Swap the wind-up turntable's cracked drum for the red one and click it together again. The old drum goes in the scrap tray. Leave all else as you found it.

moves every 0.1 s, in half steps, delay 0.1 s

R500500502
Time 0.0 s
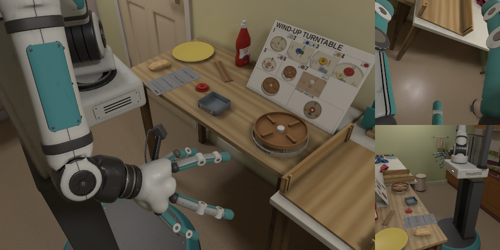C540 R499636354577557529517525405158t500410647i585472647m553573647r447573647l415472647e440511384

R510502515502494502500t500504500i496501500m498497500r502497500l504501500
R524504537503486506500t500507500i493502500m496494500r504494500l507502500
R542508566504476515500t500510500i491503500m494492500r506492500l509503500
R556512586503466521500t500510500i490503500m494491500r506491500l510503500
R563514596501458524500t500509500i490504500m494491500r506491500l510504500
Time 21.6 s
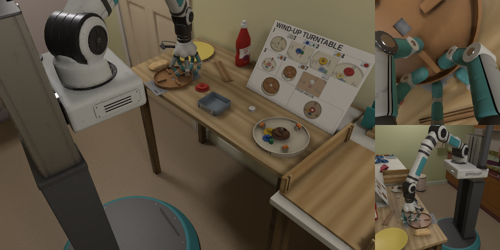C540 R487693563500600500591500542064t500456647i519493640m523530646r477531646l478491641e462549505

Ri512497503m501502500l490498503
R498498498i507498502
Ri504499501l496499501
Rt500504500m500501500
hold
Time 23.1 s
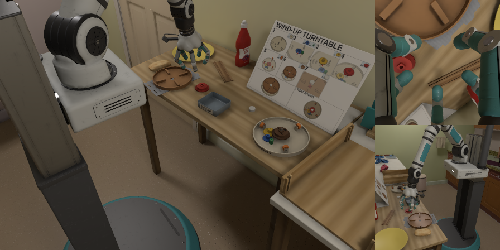C540 R497673550514596524590478537077t500454647i545485646m527537646r472538647l455486646e462526489

R508494485513500494500
R508494485511500491500
R513492479511502489500
R515492478509502489500
R513494479509502491500
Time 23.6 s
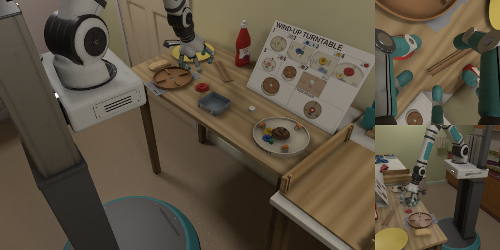C540 R501671545523590536587464533077t500454647i544485646m527537646r472538647l455486646e463523484

R510494481511502491500
R515492476514502488500
R528490455523502477500
R542488435532504466500
R553490416533508460500
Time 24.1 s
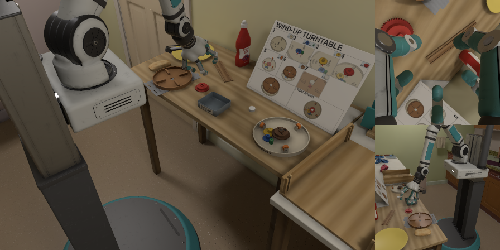C540 R506669538535581547582450526077t500454647i544485646m527537646r472538647l455486646e465522482

R562492405525512459500
R569496400510514467500
R571498400497514475500
R571498400488516482500
R571500398485516488500
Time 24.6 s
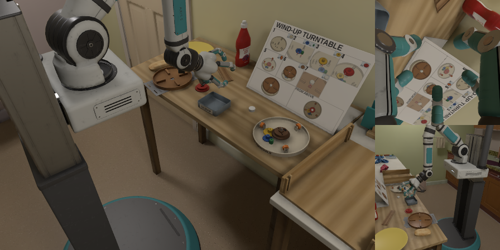C540 R524667515561558554564424509077t500454647i544485646m527538646r472538647l455486646e481529476

R573500400478516501500
R573500402470514514500
R567500414466512528500
R558506423467510538500
R555510432468508544500
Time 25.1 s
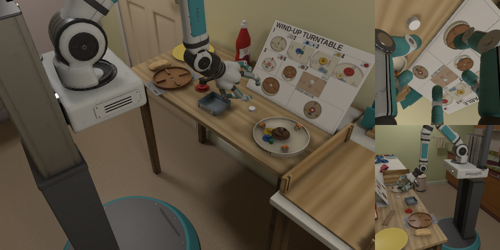C540 R543668489563571532570431518077t500454647i544485646m527537646r472538647l455486646e486524460

R553514434470506549500
R550514440476504549500
R548516441480504548500
R549516433482504546500
R557518418484504544500
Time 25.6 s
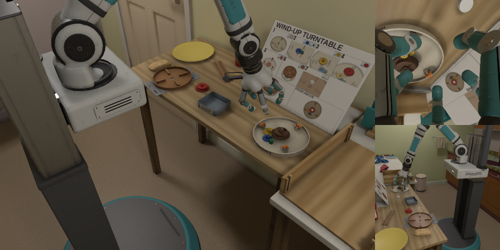C540 R556673472528596509592471527077t500454647i544485646m527537646r472538647l455486646e490524451

R558522421489502539500
R542532441493502525500
R520532466
R506518487
hold
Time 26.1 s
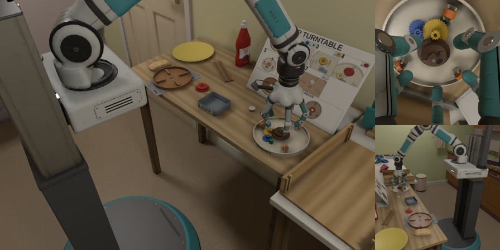C540 R567680455500600500597500526077t500454647i544485646m527538646r472538647l455486646e503538444

R498498502500500500500
hold
hold
R498506500500514500500t500502500i498501500m499498500r502498500l502500500
R496516498500526500500t500506500i495502500m497496500r504495500l505501500
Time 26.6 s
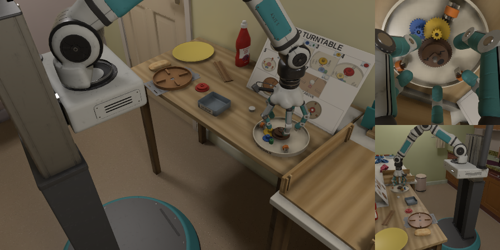C540 R568681455500600500597500526077t500454647i544485646m527538646r472538647l455486646e504539444

R496526498500526500500t500509500i492503500m495493500r506493500l508503500
R498530500500518500500t500511500i490504500m493491500r506491500l510504500
R498528500t500511500i489504500m493491500r507491500l511504500
R498520500t500512500i489504500m493491500r507490500l511503500
R498510498t500505500i490503500m494492500r504494500l510503500
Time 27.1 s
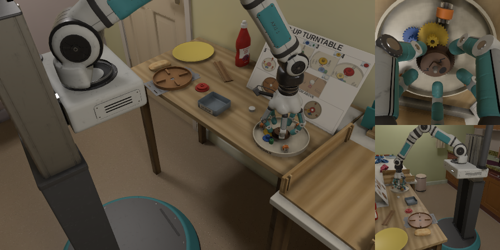C540 R567687455499600500600501509055t500465647i535489646m521529646r479529647l465489646e507544444

Rt500505500i496501500m497496500r503496500l505501500
Rt500501500m500499500r502498499l501500500
Rt500508497i492502496m495493496r506491495l508503496
Rt500513494i484505492m490486492r512484491l517506492
Rt500517491i479507488m487482488r515479487l522508488
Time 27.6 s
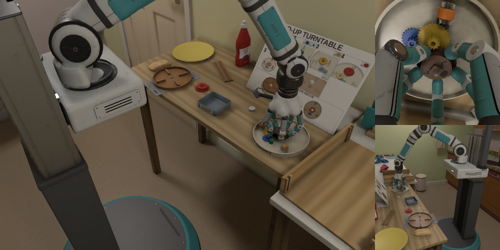C540 R567689454500600500600500509043t500472647i527491646m517523647r482525647l471490647e507545444

R498494500t500516492i479507489l521507489
R498474502
R496450503
R480432516500500496500m489484490
R460432531501500494500
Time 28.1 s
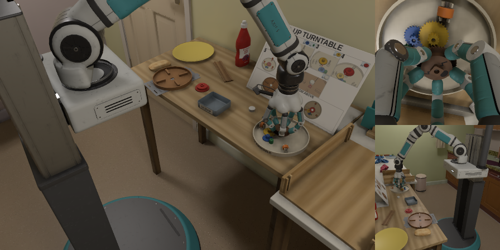C540 R567684455500600500600500509040t500473646i527492646m515521645r482525647l473491645e505541444

R437454553501500492500
R417480570503500488500
R408496577506498485500
R406498577508498483500
R406498577510498485500
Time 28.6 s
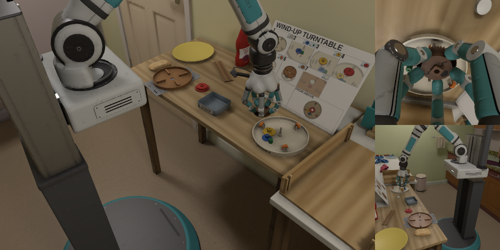C540 R550674470510600502599490509040t500473646i527492646m515521645r482525647l473491645e492526451

R406498577512498485500
R406500577514496486500
R408500575516496488500
R410504573515498490500
R417512570515498494500
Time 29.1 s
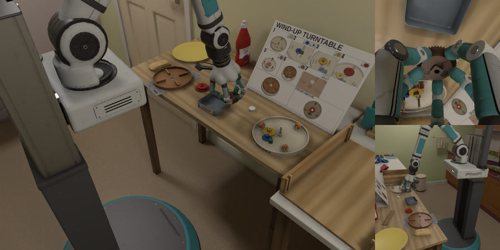C540 R526674491523596514596476510040t500473646i527492646m515521645r482525647l473491645e480519462

R437524551510498497500
R464532530508498499500
R487522510
R496508501
hold
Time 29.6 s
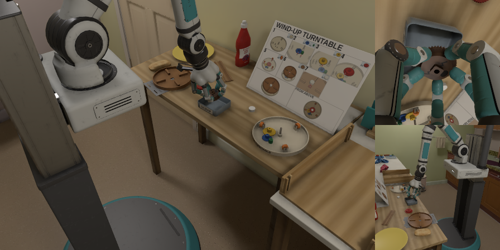C540 R513680502526594522595471509040t500473646i527492646m515521645r482525647l473491645e477523472

hold
hold
hold
R502498496
hold
hold
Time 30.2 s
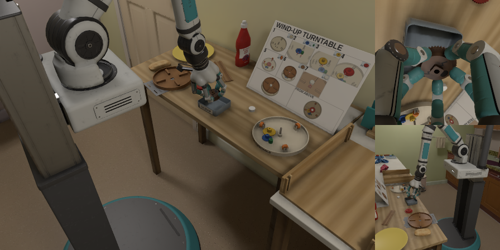C540 R513680502526594522595472509040t500473646i527492646m515521645r482525647l473491645e477523472

hold
R507508505
R517518510
R513526508
R506528503
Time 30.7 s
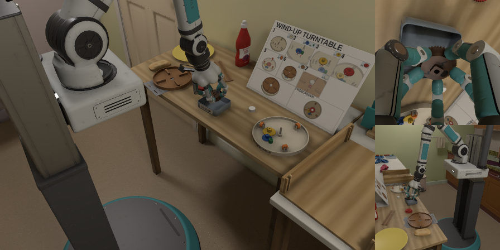C540 R515682504526594522595472509040t500473646i527492646m515521645r482525647l473491645e479525473

R500524498
R500518498
hold
R498502498
hold
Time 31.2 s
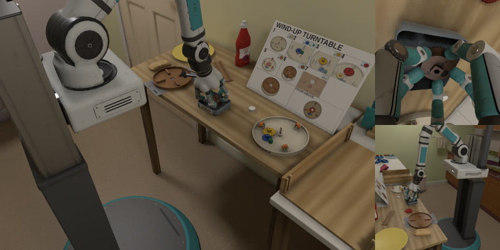C540 R515688504526594522595472509040t500473646i527492646m515521645r482525647l473491645e482530476

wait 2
R500496498t500510495i485504492m493489494r511485491l513505494
Rt500500499i497500498m500499499r503495497l502501499
Rt500492500i505498500m505507501r498503499l494499501
Rt500491500i507498500m506508501r497504499l493498501
Rt500492501i507498501m506508501r496505500l493498501
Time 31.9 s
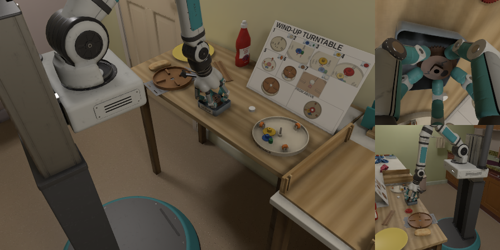C540 R515688504526594522595472509045t500469646i529491646m517524646r482525646l471490646e482530476

Rt500497501i504499501m503504501r498503501l496499501
hold
Rt500501500m499500500
R498494498m499499500l501500500
R498488498l501500500
R500484498
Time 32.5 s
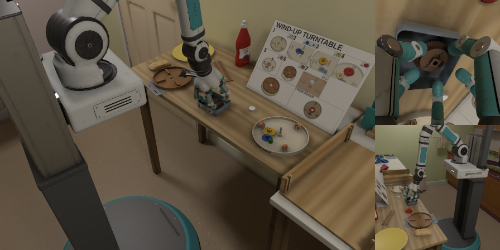C540 R515687504526594522595472509056t500464647i534489647m521529647r479529647l466489647e482529476

R500486498
R500490498
hold
hold
hold
R500476498t500497500i503499500m502503500r498502500l497499500
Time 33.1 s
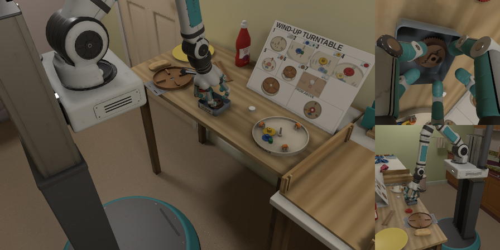C540 R515685504526594522595472509055t500464647i534489647m521529647r479529647l466489647e481527474

R498456502498500500500t500493500i506498500m504506500r496505500l493498500
R492460515498500504500t500490500i509497500m506508500r494508500l490497500
R488480531497500508500t500491500i508497500m505507500r495507500l491497500
R489488539495500509500t500495500
R487488543495498511500
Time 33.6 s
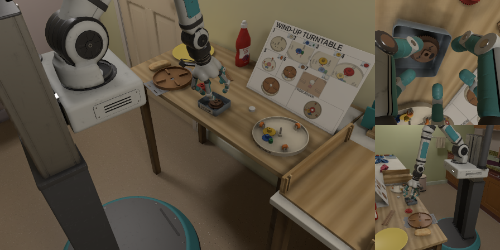C540 R514679508524595521596474509072t500455647i542487647m525535647r474535647l458486647e476522473

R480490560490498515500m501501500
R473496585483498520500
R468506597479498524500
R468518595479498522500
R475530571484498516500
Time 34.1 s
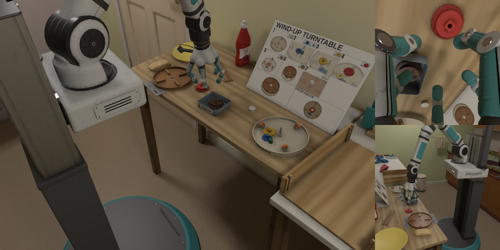C540 R507679529506600507599493513077t500454647i544485647m527538647r473537647l455485647e471529486

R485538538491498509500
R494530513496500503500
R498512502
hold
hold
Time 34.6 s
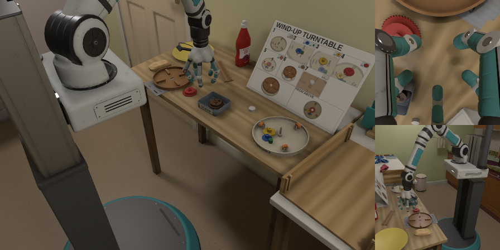C540 R504685537500600499599500514077t500454647i544485647m527538647r473537647l455485647e472537492

hold
hold
R485496490500510500500
R470496480500524500500
R459496475502538500500
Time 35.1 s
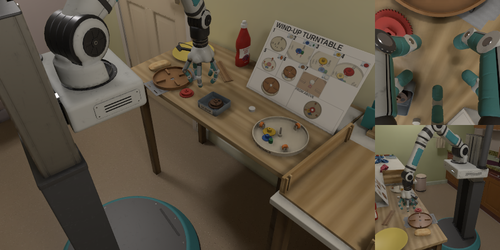C540 R503685536500600500599500511077t500454647i544485647m527538647r473537647l455485647e472536492

R457496474502548500500
R455496474500552500500
R455500474500550502500
R461500475500542500500
R467502478500530500500
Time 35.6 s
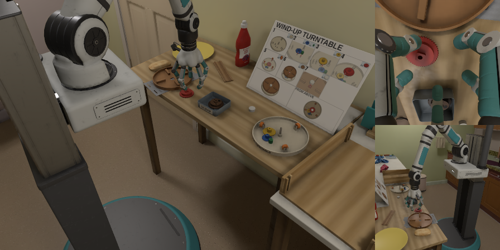C540 R492685530500600500595500470077t500454647i544485647m527538647r473537647l455485647e467531491

R479500487500516500500
hold
R500498498
hold
R500500498t500502500i498501500m499498500r501498500l502501500
R500510498t500506500i494502500m497496500r504495500l506502500
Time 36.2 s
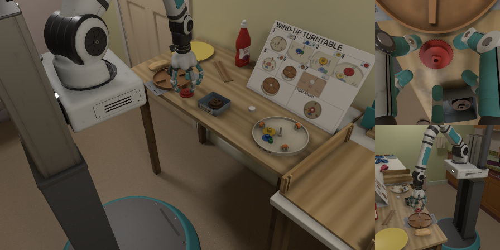C540 R487685527500600500590500457077t500454647i544485647m527538647r473537647l455485647e465530491

R500522496t500509500i491503500m495493500r506492500l509503500
R500528496t500511500i489504500m494491500r507491500l511503500
R500524496t500511500i489504500m493490500r507490500l511504500
R500518498t500511500i488504500m493490500r507490500l511504500
R500514498t500503499i496501499m498497499r503496499l504501499
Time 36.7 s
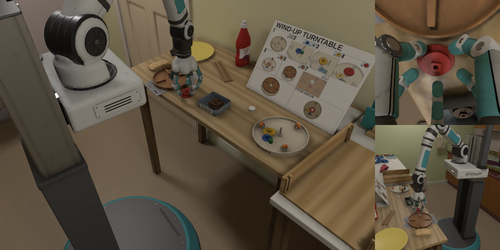C540 R487691527500600500590500457055t500465647i534489647m521529647r480528647l466489647e467534493

R500508498t500508497i488504495m493491496r507490495l512504495
Rt500512494i483505491m490486492r511485491l518506491
Rt500516493i478507489m487483490r513481489l522507489
Rt500514494i478507489
Rm490486492l520507490
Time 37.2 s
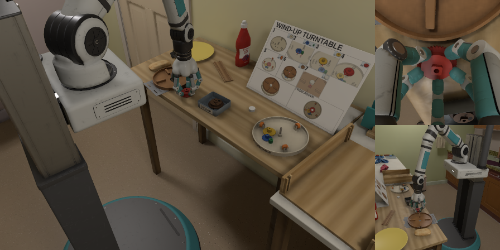C540 R488693527500600500590500457038t500473645i525492645m516521645r485522645l473491645e468536494

Ri481506490
R498494498
R500472496502504500500
R505448493506508497500
R521430476518516488500
R535426458531524480500
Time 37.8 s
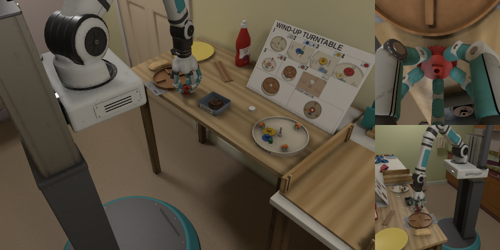C540 R488688527501600502589500454037t500473645i525492645m516521645r485522645l473491645e466531491

R542440451541528475500
R544458451544528471500
R546472451544528469500m489487491r510481489
R549478450544528467500
R544484451544528469500
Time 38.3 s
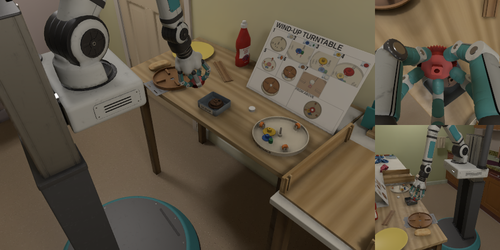C540 R500674516527591533575501434037t500473645i525492645m516521645r485522645l473491645e467519476

R546488451544530469500
R553492446544534471500
R560496439541538477500
R571498430535544490500
R584498424532550504500i482506491m490487492l519509490
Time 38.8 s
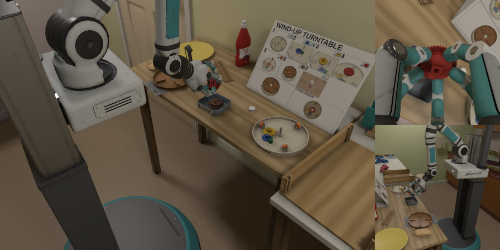C540 R514670503559563550555514417037t500473645i525492645m515521644r484522645l473491645e482529476

R589498418529552514500
R587498418524552519500
R580498427515548528500
R572498438505542539500
R561498447498534546500
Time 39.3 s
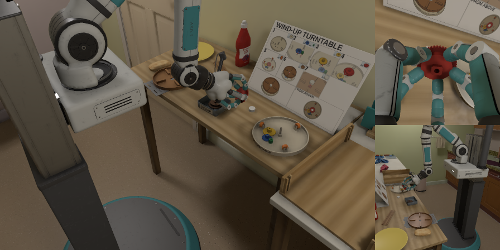C540 R537671482571562534510539408037t500473645i525492645m515521644r484522645l473491645e492530461

R552500454494530550500
R550502458492528551500
R547504460491526553500
R545504461492524549500
R543504461490522545500
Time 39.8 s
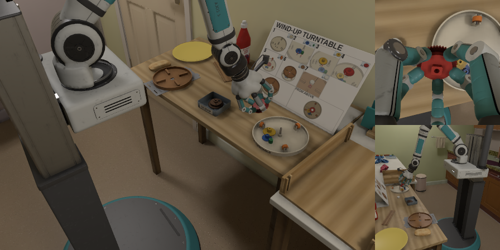C540 R551672470543589513467529410037t500473645i525492645m515521644r484522645l473491645e488522450

R546506457490522545500
R555510444490526547500
R557516447493526541500
R543528459497520524500
R523530477499512510500
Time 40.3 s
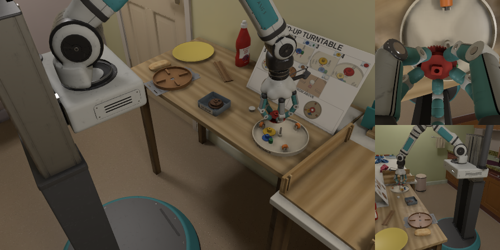C540 R565675458504600501441503419037t500473645i525492645m515521644r484522645l473491645e499533445

R507516491
R500502498t500514493i482505491m489487492r510481489
hold
hold
hold
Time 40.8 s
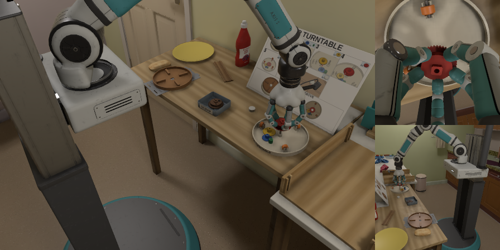C540 R568680455500600500437500422037t500473645i525492645m515521644r484522645l473491645e503538444

hold
R496498501
hold
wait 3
R498502498
R499506496
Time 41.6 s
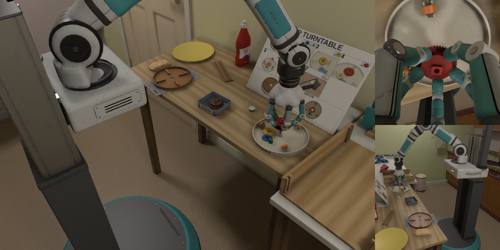C540 R567680455500600500437500422037t500473645i525492645m515521644r484522645l473491645e503538444

R499510496
R498510498
R498508500
R500508500
R500510500i482504492r510480489l519510490
